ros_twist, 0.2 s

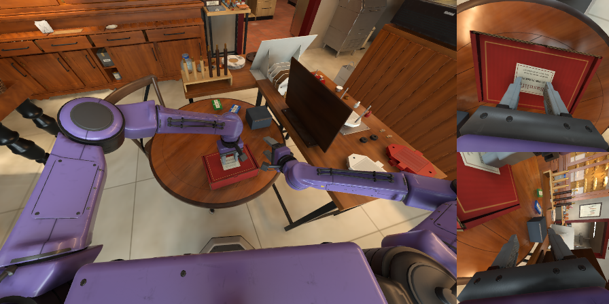R 509 -200 134, 89 25 -37, 36 10 93, 60. L 481 -36 91, 0 0 -100, -26 97 0, 46. Base. Head -4 55. Camera 122 -5 659, 57 -4 -82, -7 -100 0

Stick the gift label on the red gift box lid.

right_twist: {linear: {x: 0.000, y: 0.000, z: 0.000}, angular: {x: 0.00, y: 0.00, z: 0.00}}
right_gripper: {position: 0.060}
left_twist: {linear: {x: 0.006, y: 0.001, z: -0.029}, angular: {x: 0.00, y: 0.00, z: 0.00}}
left_gripper: {position: 0.046}
cmd_vel: {linear: {x: 0.000, y: 0.000}, angular: {z: 0.00}}
head: {pan: 0.00, tilt: 0.00}
